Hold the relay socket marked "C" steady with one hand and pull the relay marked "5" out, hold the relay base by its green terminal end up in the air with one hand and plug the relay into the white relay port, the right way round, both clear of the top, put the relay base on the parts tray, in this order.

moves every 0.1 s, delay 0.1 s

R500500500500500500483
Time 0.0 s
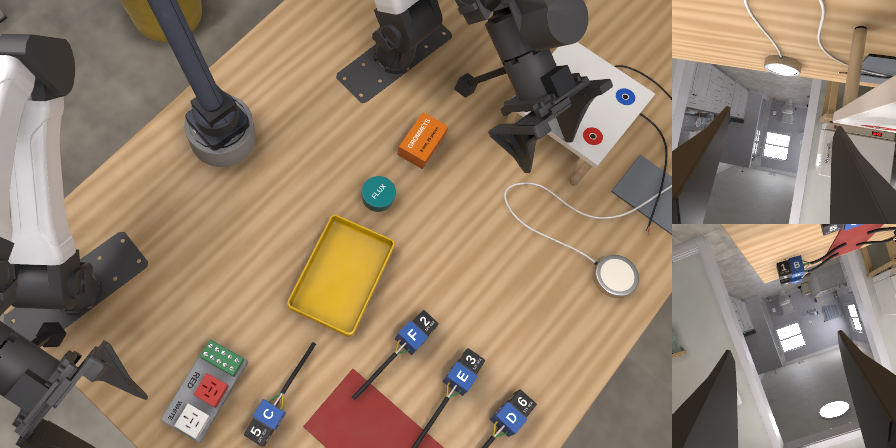C570 R447703264576545453559482579075 L577708354550558435580497560075

R500500490503509502500
R502500475508523505500
R512502471514532506500
R528502474519536505500
R533504482523539505500
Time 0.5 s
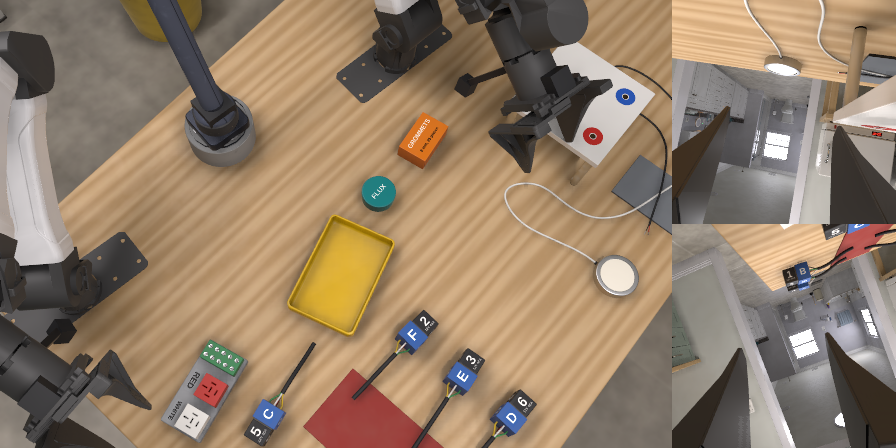C570 R451706264569555453566476571058 L577708354550558435580497560075

R532504490527541506500
R527505496528543506500
R523507501529544508500
R519508505528545510500
R516510508527545512500
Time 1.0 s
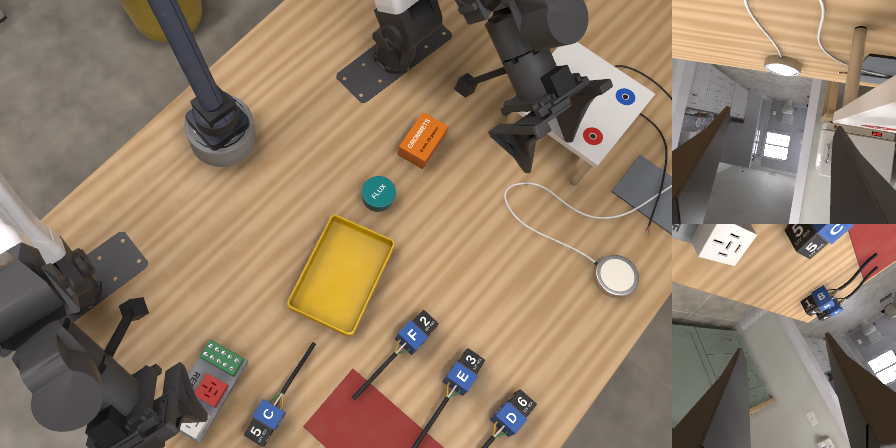C570 R465709264545576454589467532058 L577708354550558435580497560075

R514511510524546514500
R512512511520546517500
R512512512516547519500
R512512511510547521500
R514512509503545522500
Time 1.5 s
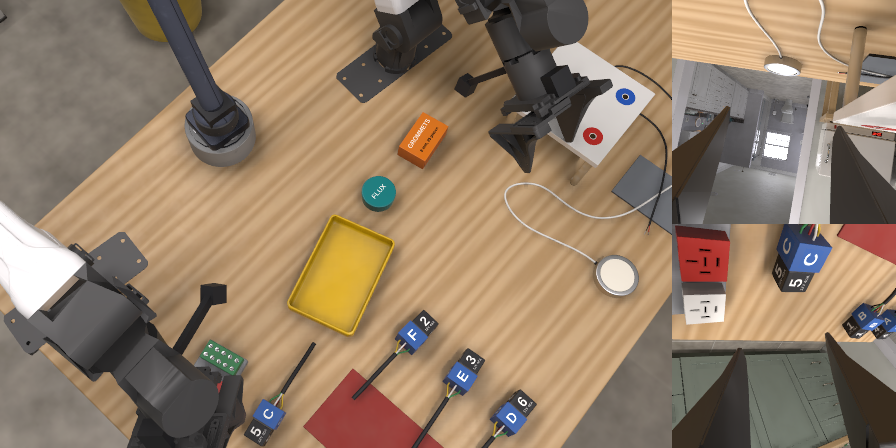C570 R473713269513591460597481488058 L577708354550558435580497560075

R518511508496541523500
R520510507491534521500
R521508506488527518500
R517506505488520514500
R510503502
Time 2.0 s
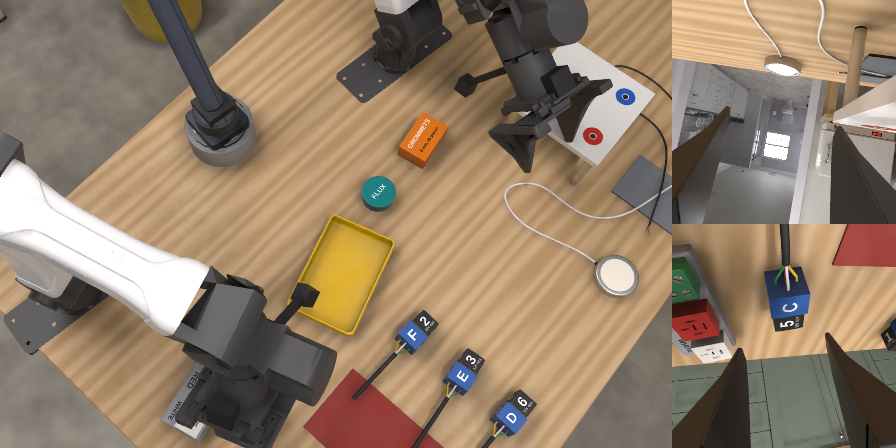C570 R482717272484589457592498462058 L577708354550558435580497560075

R504500500492510507500
hold
hold
R499507491496505502500
R499518487496506502500
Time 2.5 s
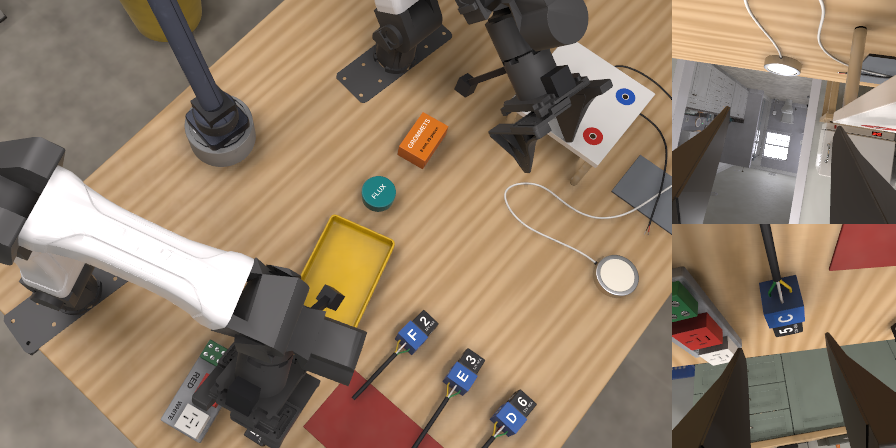C570 R483717272476585454589500454058 L577708354550558435580497560075

R500527484496506503500
R500533484496506504500
R497537484497505505500
R493538487498503506500
R491534489498501505500
